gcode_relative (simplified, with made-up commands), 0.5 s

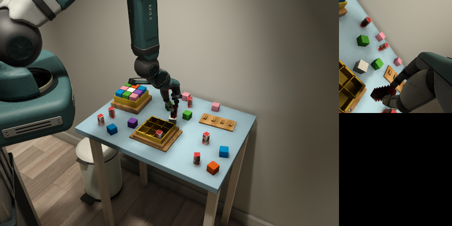R 505 129 148, 14 -19 -97, 84 55 2, 8, tips 15 31 125, 16 62 126, 7 44 68. Base. Camera 103 -634 743, 36 72 -59, 90 -44 2

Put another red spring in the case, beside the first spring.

G91 G1 X-74.7 Y16.0 Z20.7 A1.6 B1.3 C2.4 S0.0
